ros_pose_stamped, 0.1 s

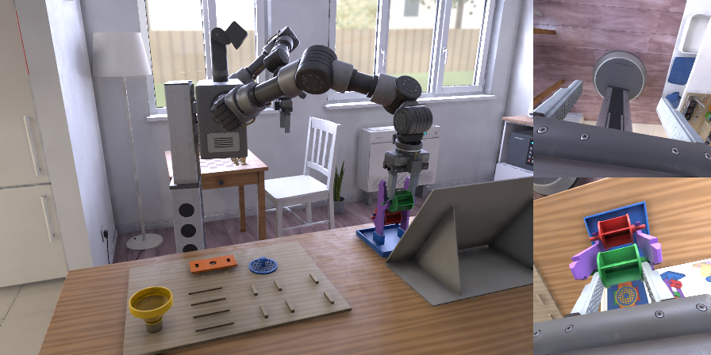R 525 -617 1009, -1 10 -100, 99 15 0, 55. L 313 45 1087, 0 0 -100, 0 -100 0, 110. Base. Camera 28 -1570 1384, 12 95 -30, 99 -13 -2
right_pose: {position: {x: 0.5248, y: -0.6165, z: 1.0094}, orientation: {x: -0.651, y: -0.757, z: -0.032, w: 0.037}}
right_gripper: {position: 0.0547}
left_pose: {position: {x: 0.3132, y: 0.0455, z: 1.0874}, orientation: {x: 1.000, y: 0.001, z: 0.000, w: 0.000}}
left_gripper: {position: 0.1100}
base: {forward: 0.0000, left: 0.0000, turn_left: 0.000}

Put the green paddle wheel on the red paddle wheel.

right_pose: {position: {x: 0.5244, y: -0.6164, z: 1.0091}, orientation: {x: -0.651, y: -0.757, z: -0.033, w: 0.037}}
right_gripper: {position: 0.0667}
left_pose: {position: {x: 0.3130, y: 0.0454, z: 1.0874}, orientation: {x: 1.000, y: 0.001, z: 0.000, w: 0.000}}
base: {forward: 0.0000, left: 0.0001, turn_left: 0.000}
